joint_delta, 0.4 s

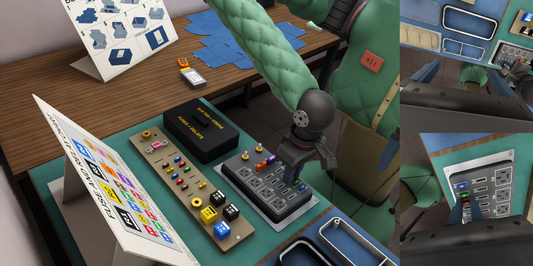R joints 119 21 -118 122 -75 62 3, 569 47 50, 0 0 -100, 100 -2 0, 18. L joints 116 60 -92 120 -69 101 -118, 615 283 279, 0 0 -100, 0 -100 0, 110. Torso joints 465. Camera 1098 323 686, -47 -57 -68, -79 61 3

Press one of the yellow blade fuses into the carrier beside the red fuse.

R501501502500503502498515 L500500500500500500500500
